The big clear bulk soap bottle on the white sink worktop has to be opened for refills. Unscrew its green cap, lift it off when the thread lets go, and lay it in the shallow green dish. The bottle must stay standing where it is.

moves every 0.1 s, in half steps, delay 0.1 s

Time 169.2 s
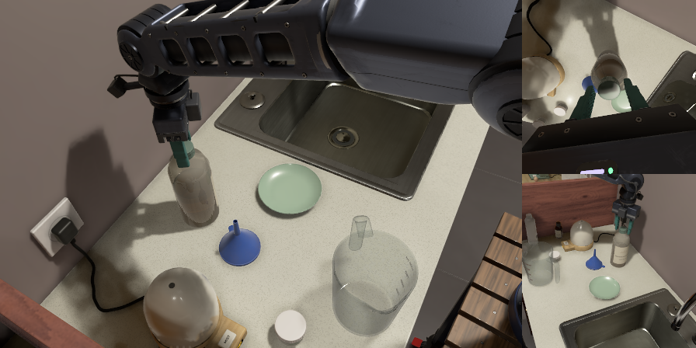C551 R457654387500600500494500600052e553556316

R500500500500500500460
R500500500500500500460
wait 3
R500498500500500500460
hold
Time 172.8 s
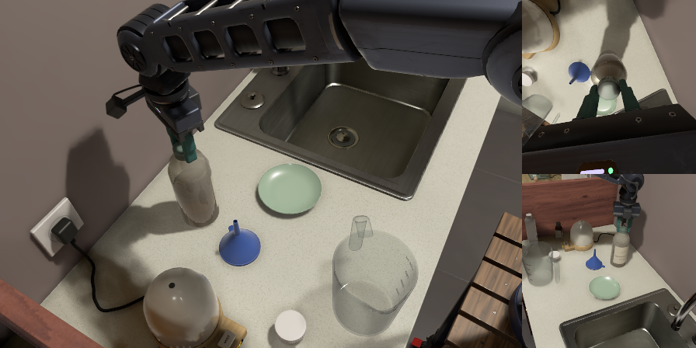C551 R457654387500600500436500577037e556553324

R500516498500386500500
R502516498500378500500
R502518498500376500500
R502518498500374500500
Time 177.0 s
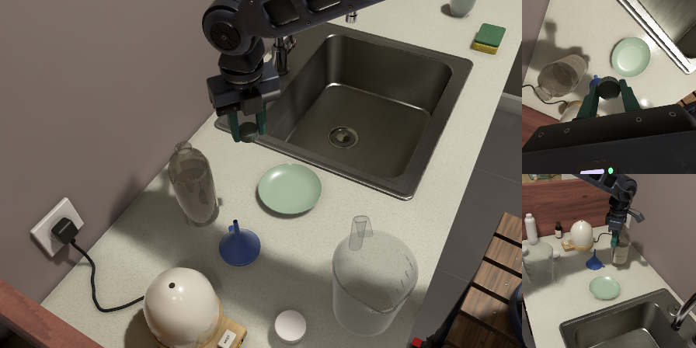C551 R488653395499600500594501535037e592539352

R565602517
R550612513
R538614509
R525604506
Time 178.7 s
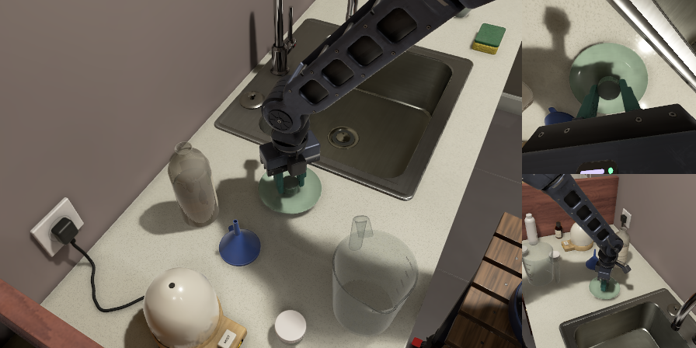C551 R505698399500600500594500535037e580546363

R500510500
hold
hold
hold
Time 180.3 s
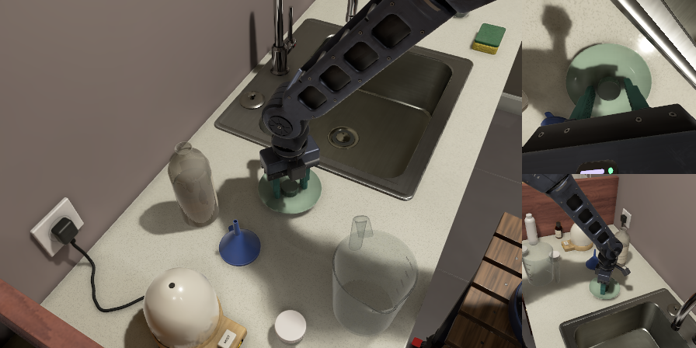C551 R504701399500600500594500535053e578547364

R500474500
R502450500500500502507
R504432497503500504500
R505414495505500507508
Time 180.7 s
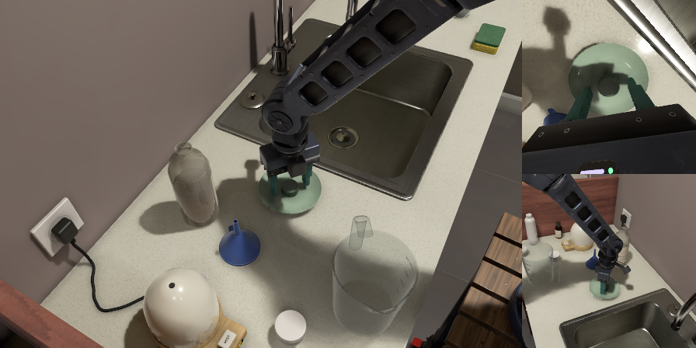C551 R505697399500600500594500535063e581545362

R509404493508500513500
R515402492511500519507
R519410489511500523500
R519426489511500523503
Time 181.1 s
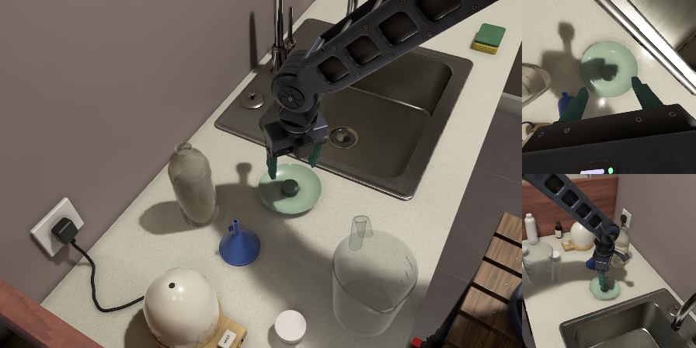C551 R506680398492600505594506535078e595538353

R517444491511500519500
R511466494508500513500
R506484497
hold
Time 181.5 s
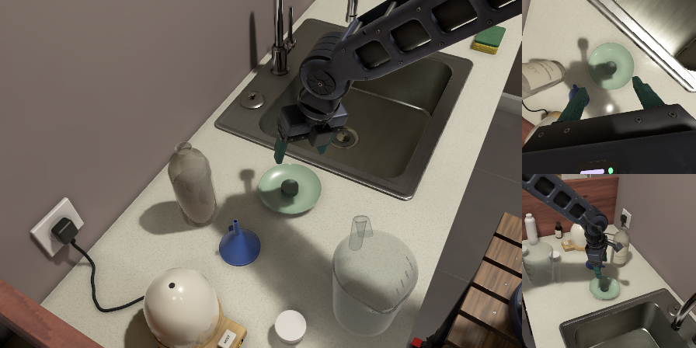C551 R509668396480597511592515536081e608534343

hold
hold
hold
hold
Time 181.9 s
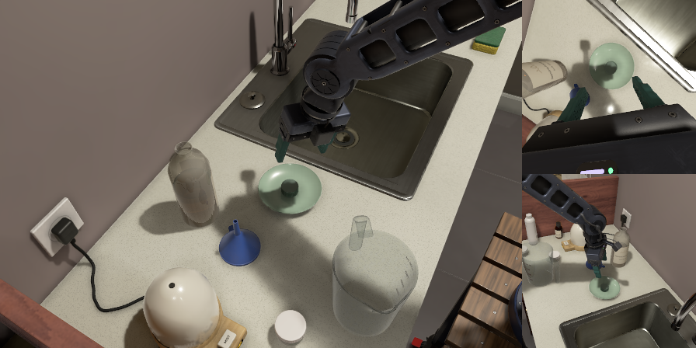C551 R509668396479597512592516536081e609534342

hold
hold
hold
hold
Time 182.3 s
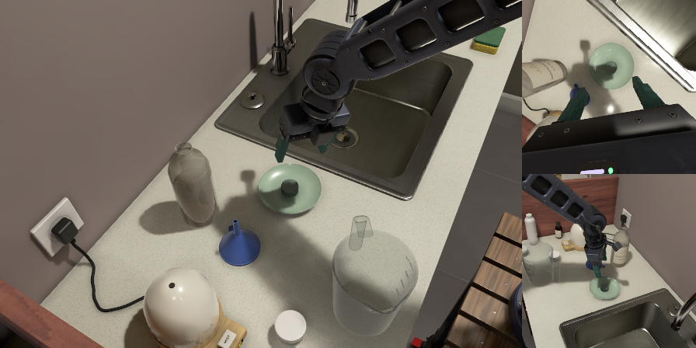C551 R509668396479597512592516536081e609534342

done
